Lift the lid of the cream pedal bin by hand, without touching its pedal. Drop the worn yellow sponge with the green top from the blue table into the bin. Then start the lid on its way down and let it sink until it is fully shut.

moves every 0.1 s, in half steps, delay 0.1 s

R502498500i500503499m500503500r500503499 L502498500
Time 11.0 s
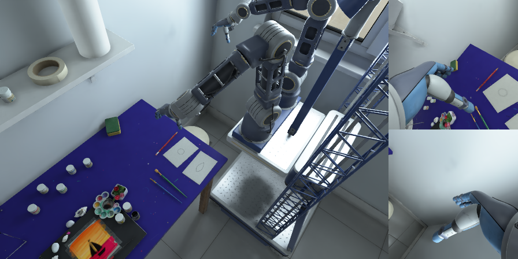C554 R535690539500600500422500563081t513490603i518589604m503590605r489590602e620613482 L480696405500600500578500437080t513510603i518411604m503411605r489410602e562614421

Ri501508497m500514496r498515494
Ri502506497m500515495
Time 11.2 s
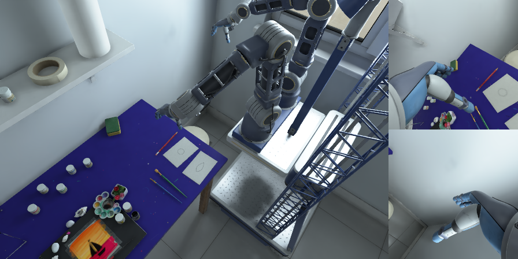C554 R535690539500600500422500563081t513490603i518592603m503594605r489595601e620613482 L480696405500600500578500437080t513510603i518411604m503411605r489410602e562614421

Ri502506497m500515494r497514493
Ri502506497m500515493r498513491
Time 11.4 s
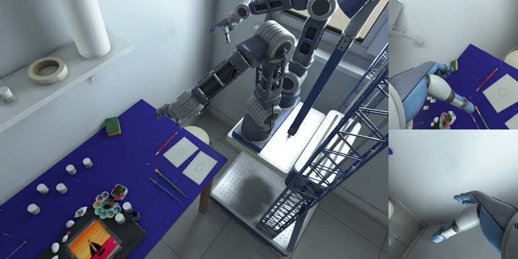C554 R535689539500600500422500563081t513490603i519593602m503605601r487605596e620613482 L480696405500600500578500437080t513510603i518411604m503411605r489410602e562614421

Rm501513492r498513490
Ri501506497m501511493r499512490
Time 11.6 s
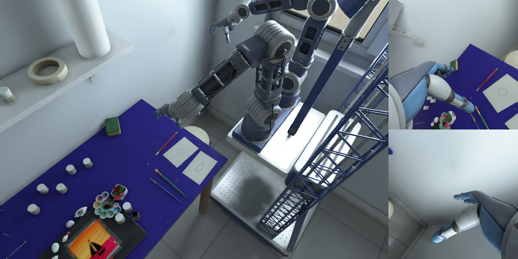C554 R535689539500600500422500563081t513489603i520597601m503614596r486614590e620613482 L480696405500600500578500437080t513510603i518411604m503411605r489410602e562614421

Ri501506497m500508495r499508492
Ri500506496m500505497
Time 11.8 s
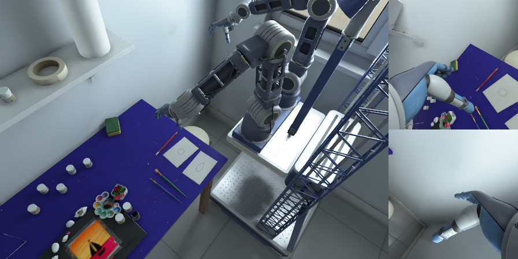C554 R535689539500600500422500563081t513489603i521600599m504620592r485621584e620613482 L480696405500600500578500437080t513510603i518411604m503411605r489410602e562614421

Ri500506496m500504497r500503497
Ri500506496m500504497r500504495
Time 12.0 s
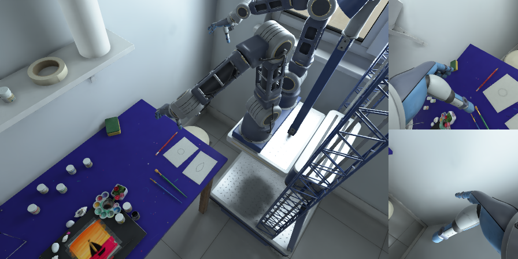C554 R535689539500600500422500563081t513489603i520602598m504622591r485620585e620613482 L480696405500600500578500437080t513510603i518411604m503411605r489410602e562614421

hold
Ri501506496m500503498
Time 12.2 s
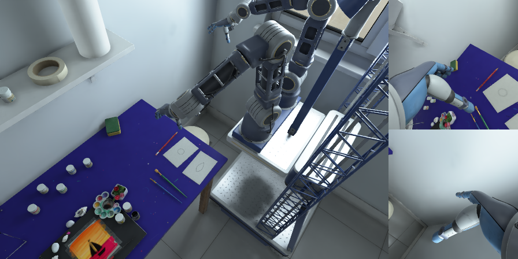C554 R535689539500600500422500563081t513489603i521605596m504625589r485622582e620613482 L480696405500600500578500437080t513510603i518411604m503411605r489410602e562614421

Ri501505496m500503498
Ri501505496m500503498
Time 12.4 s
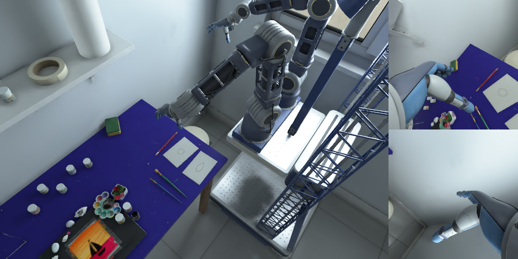C554 R535689539500600500422500563081t513489603i521608594m504627587r485623581e620613482 L480696405500600500578500437080t513510603i518411604m503411605r489410602e562614421

Ri501505495
R504496498
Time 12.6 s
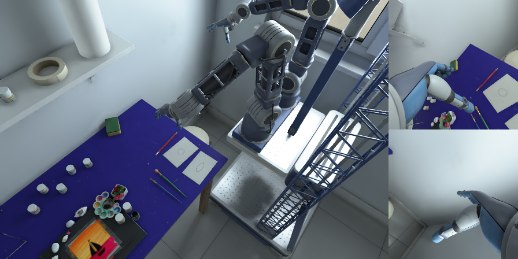C554 R535689539500600500422500563081t513489603i521610593m504629586r485623581e620613482 L480696405500600500578500437080t513510603i518411604m503411605r489410602e562614421

Ri500505495m500500499
Ri500505495
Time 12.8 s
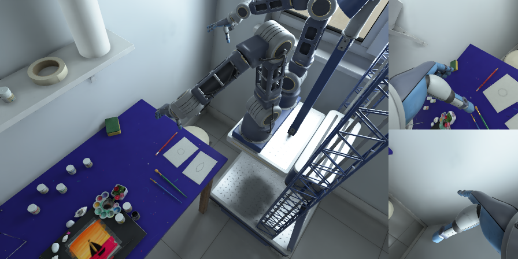C554 R536689538500600500422500563081t513489603i522611592m504629586r485623581e620613482 L480696405500600500578500437080t513510603i518411604m503411605r489410602e562614421

Ri500505495m500502497
Ri501505495
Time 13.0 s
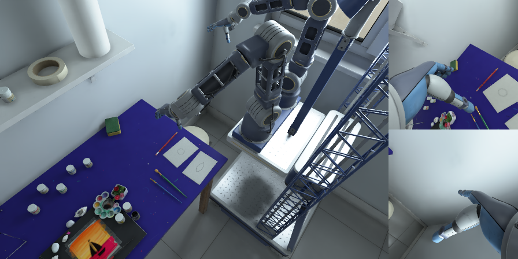C554 R536689538500600500422500563081t513489603i521612590m504628587r485623581e620613482 L480696405500600500578500437080t513510603i518411604m503411605r489410602e562614421

R504502498i501505495m500504495
R507516493500498498500i501505495
R510532485500494496500i500505495
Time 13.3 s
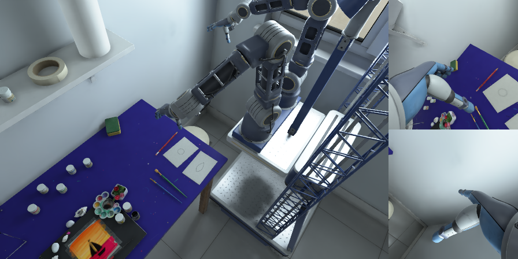C554 R536690538500600500422500563081t513489603i522614588m504629586r485623581e620613482 L480696405500600500578500437080t513510603i518411604m503411605r489410602e562614421

R515558474497492494500i500505495m500501498
R520578467497490492500i500504495 L502498498
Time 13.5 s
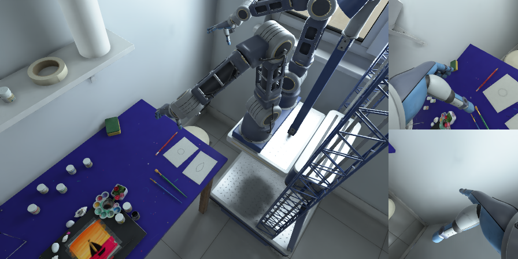C554 R537695536502600500420502561081t513489603i522617586m504630584r485623581e619613483 L480696405500600500578500437080t513510603i518411604m503411605r489410602e562614421

R522590463497488490500i501504495
R523594461495486491500m500502497
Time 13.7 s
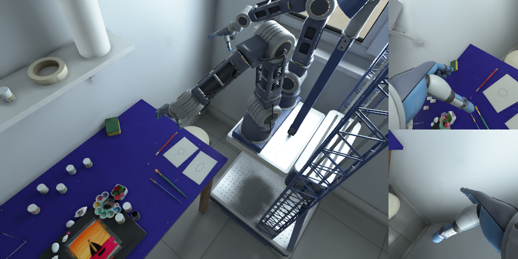C554 R539704533506600498418505557081t513489603i522619584m504629586r485623581e617613484 L479696405500600500578500437080t513510603i518411604m503411605r489410602e562614421

R519596461495486489500i501504495m500503496
R515598462495486489500i500502497
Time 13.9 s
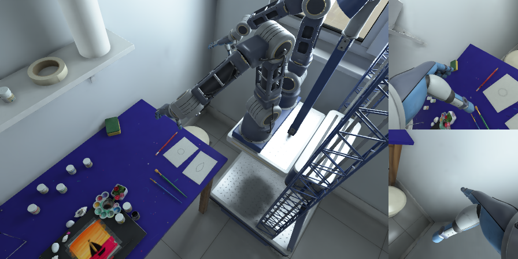C554 R542715528510599497416510553081t513489603i523621582m504628587r485623581e612613487 L479696405500600500578500437080t513510603i518411604m503411605r489410602e562614421

R510600465492484487500
R504600467492484487500i500499501
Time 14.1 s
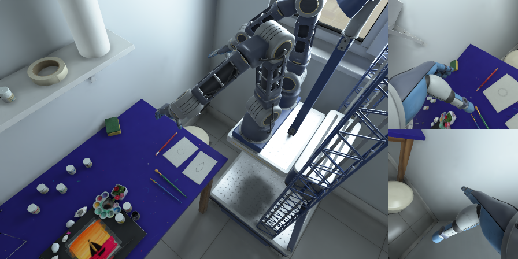C554 R543726524515599495413515548081t513489603i523622580m504629585r485623581e604615492 L479696405500600500578500437080t513510603i518411604m503411605r489410602e562614421

R500602468492486487500
R502602466492486487500i500499502
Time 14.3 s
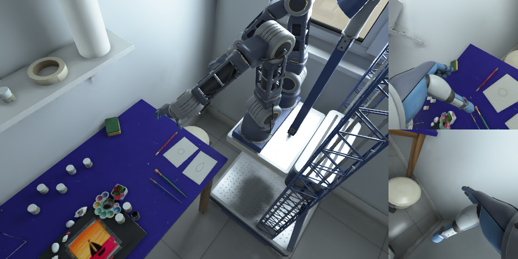C554 R543737521520598493412521542081t513489603i523622580m504630585r485623581e593618497 L479696405500600500578500437080t513510603i518411604m503411605r489410602e562614421

R506602467494484487500m500501498
R510600465495484489500
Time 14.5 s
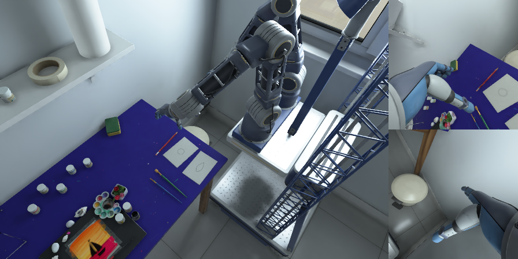C554 R544748517526596492411527536081t513489603i523621581m504630585r485623581e582623500 L479696405500600500578500437080t513510603i518411604m503411605r489410602e562614421

R515598462493484489500i499500500
R521594459493484489500i500501499
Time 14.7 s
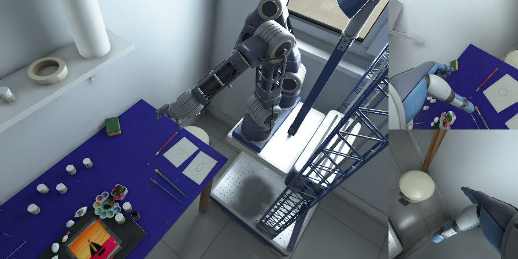C554 R545759513531595491410532530081t513489603i523621581m504629586r485623581e571630504 L479696405500600500578500437080t513510603i518411604m503411605r489410602e562614421

R527592456495484489500
R531592454495484491500m500503496
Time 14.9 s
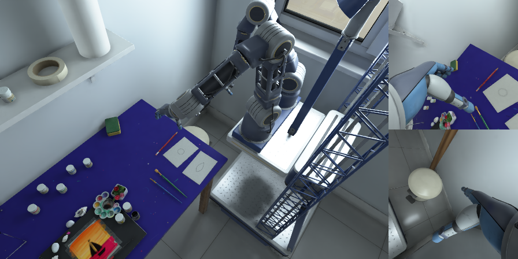C554 R547770509536593491410537524081t513489603i522621581m504629586r485623581e561639505 L479696405500600500578500437080t513510603i518411604m503411605r489410602e562614421

R536590453493484491500
R540588453493484493500
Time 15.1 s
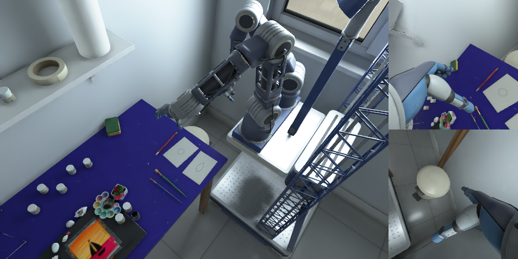C554 R551780504540591491410541517081t513489603i523622580m504629586r485623581e552648506 L479696405500600500578500437080t513510603i518411604m503411605r489410602e562614421

R540586453495482495500
R537588455498482496500
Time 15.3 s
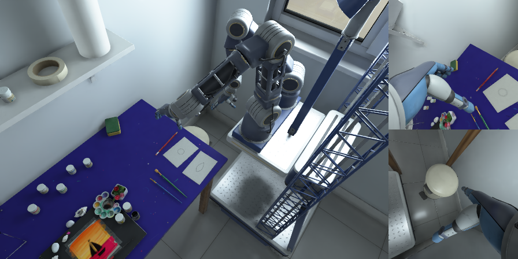C554 R556790498543590492411544510081t513489603i523622580m504630585r485623581e545660505 L479696405500600500578500437080t513510603i518411604m503411605r489410602e562614421

R529594460498482498500m500501498
R524598465496484500500
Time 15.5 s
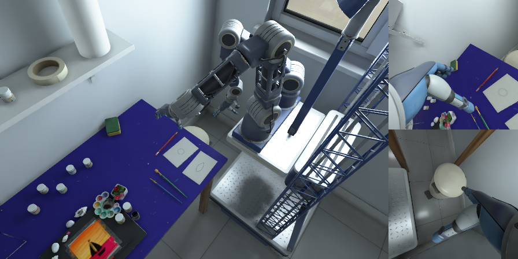C554 R559800494545589494411545504081t513489603i523622580m504630585r485623581e538672503 L479696405500600500578500437080t513510603i518411604m503411605r489410602e562614421

R520600469497484504500
R519600471499484508500
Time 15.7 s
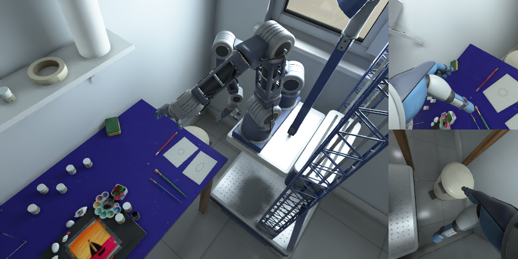C554 R561811490545589495411545498081t513489603i523622580m504629586r485623581e534686502 L479696405500600500578500437080t513510603i518411604m503411605r489410602e562614421

R517600472499484510500
R517602474500484512500e493628475
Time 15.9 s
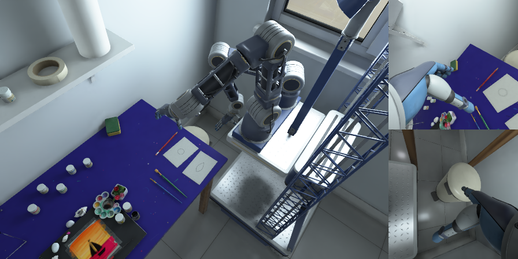C554 R563822487542591498410542492081t513489603i523622580m504629586r485623581e532700499 L479696405500600500578500437080t513510603i518411604m503411605r489410602e562614421

R515602478498486516500m500503496e503628475
R516602480498486518500e513626478
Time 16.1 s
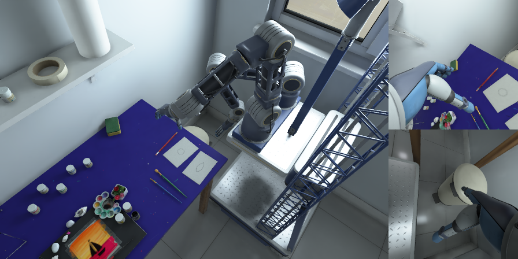C554 R565834485538593500408537486081t513489603i523622580m504629586r485623581e532714496 L479696405500600500578500437080t513510603i518411604m503411605r489410602e562614421

R514604482499488522500
R512602484499490526500
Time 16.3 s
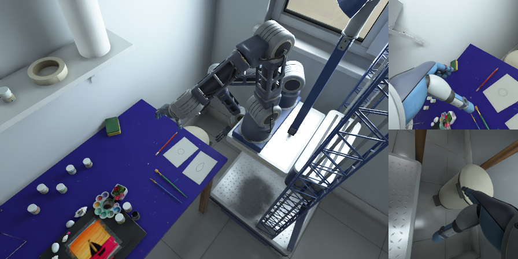C554 R566845483531595501407531481081t513489603i523622580m504630585r485623581e534728495 L479696405500600500578500437080t513510603i518411604m503411605r489410602e562614421

R511598489500492528500m500501498
R507588493500494528500
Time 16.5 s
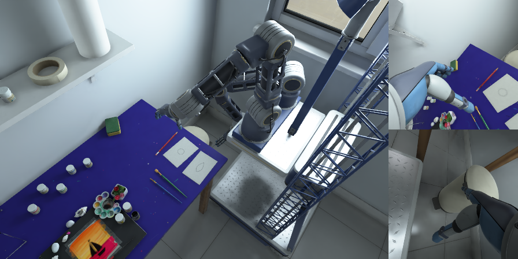C554 R567856481521598501405521478081t513489603i523622580m504630585r485623581e539741494 L479696405500600500578500437080t513510603i518411604m503411605r489410602e562614421

R506564497501496522500
R504540498500498514500
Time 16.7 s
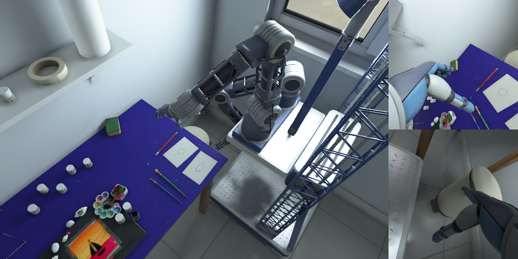C554 R567866481512599502404512476081t513489603i523622580m504629586r485623581e544750494 L479696405500600500578500437080t513510603i518411604m503411605r489410602e562614421

R502518500499498508500m500503496
hold
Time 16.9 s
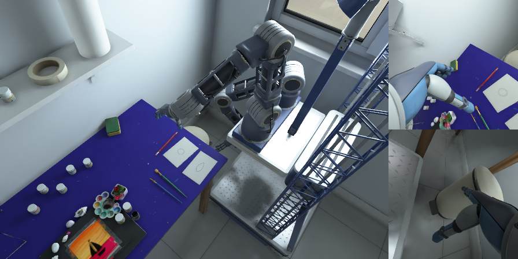C554 R567869480507600501403508475081t513489603i523622580m504628586r485623581e546753494 L479696405500600500578500437080t513510603i518411604m503411605r489410602e562614421

hold
hold
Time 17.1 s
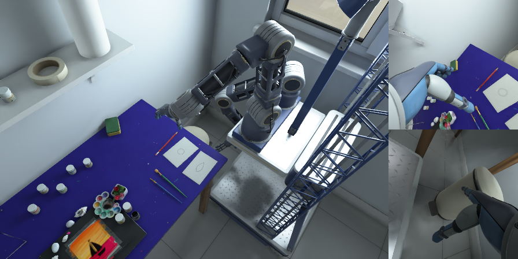C554 R567869480507600501404507475081t513489603i523622580m504630585r485623581e546753494 L479696405500600500578500437080t513510603i518411604m503411605r489410602e562614421

Rm500501498
R500500500
R498500500
hold
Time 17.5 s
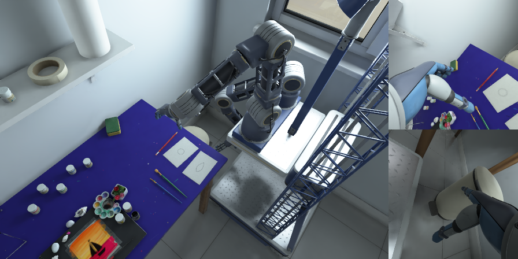C554 R567870480507600501404507475081t513489603i523622580m504629586r485623581e546753494 L479696405500600500578500437080t513510603i518411604m503411605r489410602e562614421

Rm500503496
hold
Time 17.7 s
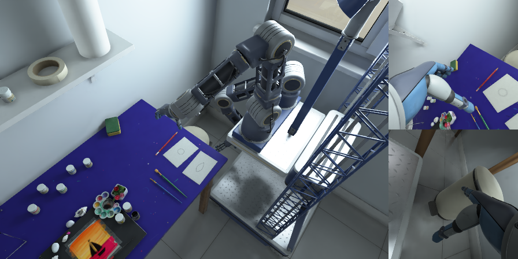C554 R567870481507600501404507475081t513489603i523622580m504629585r485623581e546753494 L479696405500600500578500437080t513510603i518411604m503411605r489410602e562614421

hold
R486498504502502500500
R471500508
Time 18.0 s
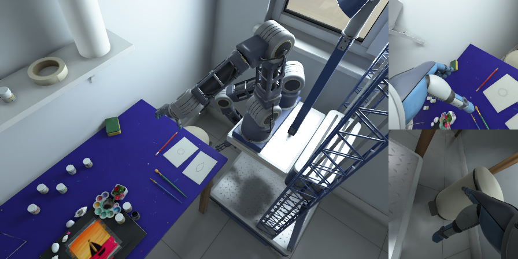C554 R566870481507600502403507475081t513489603i523622580m504630585r485623581e545752494 L479696405500600500578500437080t513510603i518411604m503411605r489410602e562614421

R459500509500502500500m500501498
R455498510500502500500 L500500500
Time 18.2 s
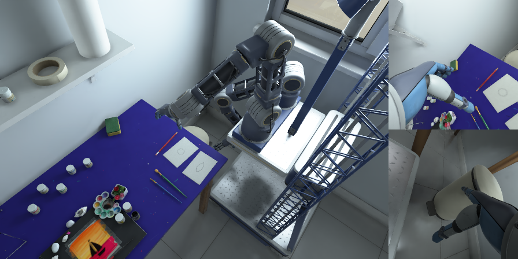C554 R561870482507600502403507476081t513489603i523622580m504630585r485623581e544751494 L479696405500600500578500437080t513510603i518411604m503411605r489410602e562614421

R465488508 L491506505500496502500
R478476505 L477512513502490502500
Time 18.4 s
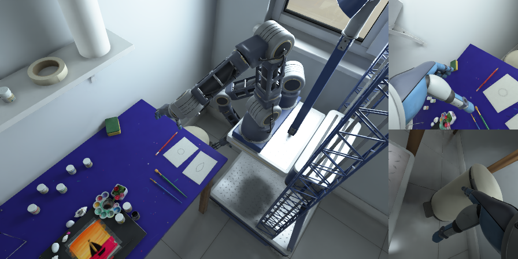C554 R557869483507600502403507476081t513489603i523622580m504629586r486622581e543748495 L478697406500600500578500438080t513510603i518411604m503411605r489410602e561614421

R488460503r499502497 L456522522502482502500
R488444503r497504494 L439532530502476504500
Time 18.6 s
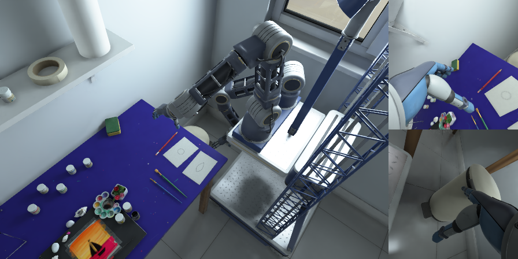C554 R556865483507600502403508476081t513489603i523622580m504629586r487622582e541745495 L474699408499600501582501443080t513510603i518411604m503411605r489410602e559615421

R485430506m500503496r496504494e472440500 L428538535502472504500
R479418507r495504494e468424500 L422542538502470504500
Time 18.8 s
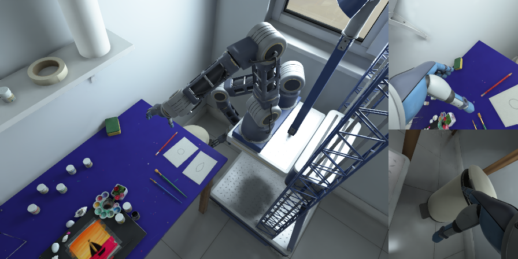C554 R554856484507600502403507476081t513489603i523622580m504629586r485622582e538739495 L463705413498600502589503455080t513510603i518411604m503411605r489410602e553616420

R471408510r495504494e468410504 L420542540503470506500
R465400512m500502498 L420542540503470506500
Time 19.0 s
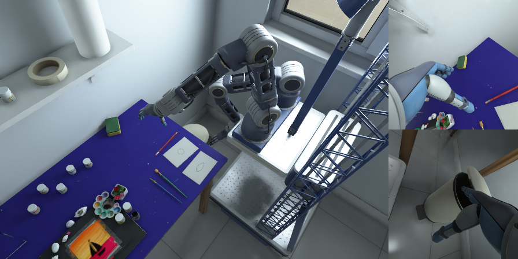C554 R552849484507600502403507476081t513489603i523622580m504630585r483623580e535729496 L457709416496600503592504462080t513510603i518411604m503411605r489410602e547619420

R461400513r499504494 L420542540503468506500
R455404514r503504494 L420542540505468505500
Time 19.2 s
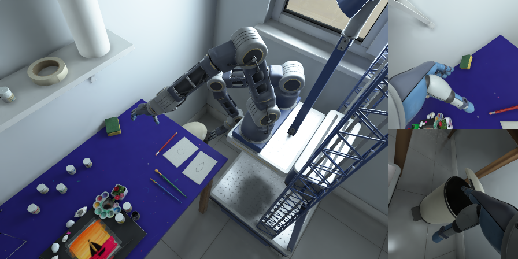C554 R548838486507600502403507476081t513489603i523622580m504631584r481624579e532718497 L448713421495600503596506474080t513510603i518411604m503411605r489410602e540622421

R448408517m500499501r506504494 L418542540503470506500
R442414519m500498502r508504494 L418542540503470506500
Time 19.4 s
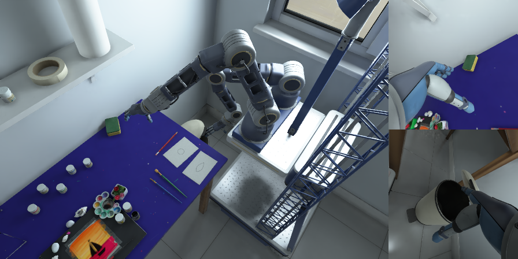C554 R542828488507600502403507477081t513489603i523622580m504631584r485625578e531705498 L439718425493600504599508485080t513510603i518411604m503411605r489410602e532625423

R434422522r507504494 L418542540503468506500
R426428523r503504494 L420542540503468506500
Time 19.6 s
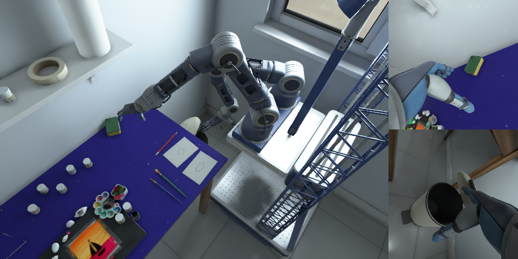C554 R535820490507600502403508477081t513489603i523622580m504629585r490626576e532694499 L429723430491599504600509497080t513510603i518411604m503411605r489410602e524630429

R421434526r496503495 L420544540503470506500
R417442527r489501498 L422548538502472504500
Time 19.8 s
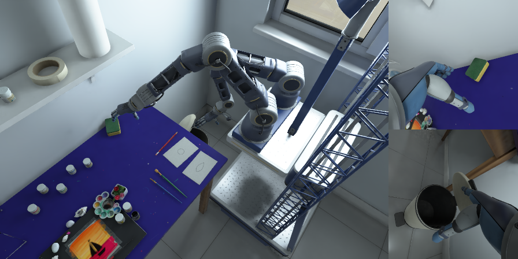C554 R526812493507600502403507476081t513489603i523622580m504629586r491628574e534684500 L421728434489599504599511508080t513510603i518411604m503411605r489410602e517637438

R413452529r489498502e518444512 L428552535502474504500
R413460529r489496505 L434554534502476504500
